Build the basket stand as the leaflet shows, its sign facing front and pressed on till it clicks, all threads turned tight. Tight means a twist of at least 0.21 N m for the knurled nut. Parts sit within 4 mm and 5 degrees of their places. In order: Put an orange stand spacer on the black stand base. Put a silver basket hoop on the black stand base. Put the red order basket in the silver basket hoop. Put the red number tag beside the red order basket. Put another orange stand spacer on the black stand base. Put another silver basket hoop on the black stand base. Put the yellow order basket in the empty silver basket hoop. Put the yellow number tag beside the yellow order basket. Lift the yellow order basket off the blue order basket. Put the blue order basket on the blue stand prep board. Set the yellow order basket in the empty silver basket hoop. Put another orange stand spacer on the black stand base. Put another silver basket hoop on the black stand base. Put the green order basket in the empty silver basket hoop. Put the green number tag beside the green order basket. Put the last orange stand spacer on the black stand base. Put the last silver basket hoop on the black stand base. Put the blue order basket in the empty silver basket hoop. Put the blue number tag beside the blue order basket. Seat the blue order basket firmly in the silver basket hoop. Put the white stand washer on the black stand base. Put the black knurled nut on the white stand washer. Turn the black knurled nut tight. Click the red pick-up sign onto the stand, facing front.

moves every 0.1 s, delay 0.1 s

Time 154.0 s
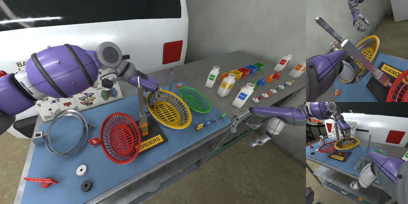C544 R566580295457587474448500585040t515519625i524574626m506574626r490540566e621527218 L492579333505600508400506494005t513466625i522447623m506446623r490457556e412539280 E489544

Lt500502500i500498500m500498500
L500500500t500502500i500497500m500497500
Lt500506500i500493501m500493501r500501501
Lt502511499i501485502m500487502r500501505
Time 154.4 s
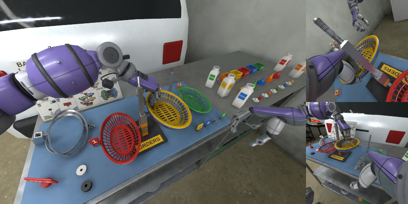C544 R566580295457587474448500585040t515519625i524574626m506574626r490540566e621527218 L492579332505600508400505494011t513469625i522445623m506443623r490457556e412539280 E489544

Lt503510499r500501505
Lt503508498i501492501r500501505
Lt501501499r500501505
Rt500503500i500497500m500498500 Lt500498500r500501504
